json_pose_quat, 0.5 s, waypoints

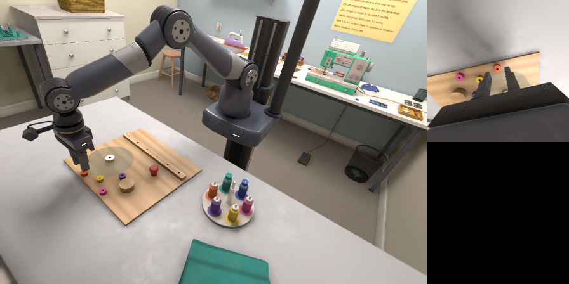R 656 -193 54, -1 0 -100, -4 -100 0, 32. Base. Camera 889 354 546, -72 -37 -58, -54 83 14
{"arm": {"position": [0.656, -0.193, 0.054], "rotation": [0.001, 1.000, -0.018, -0.005], "gripper": 0.032}, "base": [0.000, 0.000, 0.000]}

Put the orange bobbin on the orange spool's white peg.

{"arm": {"position": [0.656, -0.192, 0.023], "rotation": [0.002, 1.000, -0.019, -0.004]}}
